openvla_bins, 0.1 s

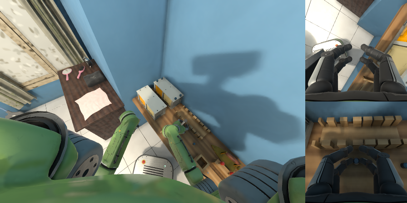R 247 192 818, 57 4 82, 59 67 -44, 13, tips 18 -14 146, 18 14 147, -18 16 147, -18 -15 147. L -137 176 741, -9 33 94, 43 -84 33, 20, tips 19 18 147, 18 -18 147, -18 -18 147, -18 18 146. Base. Camera 1653, 0 -55 -84

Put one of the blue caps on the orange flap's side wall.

124 117 119 128 126 125 26 128 128 128 128 128 128 128 127 128 128 128 128 128 128 128 128 128 128 42 128 128 128 128 128 128 128 128 128 128 128 128 128 128 128
